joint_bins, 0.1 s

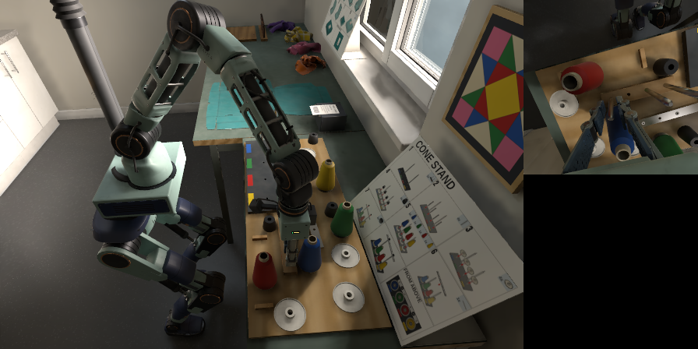R joints 8 35 -37 102 25 51 -56, 427 -288 76, -1 -1 -100, 0 100 -1, 27. Torso joints 276. Base. Camera 352 -696 727, 2 74 -67, 100 -6 -3

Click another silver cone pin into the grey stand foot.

128 129 128 127 128 128 128 0 128 128 128 128
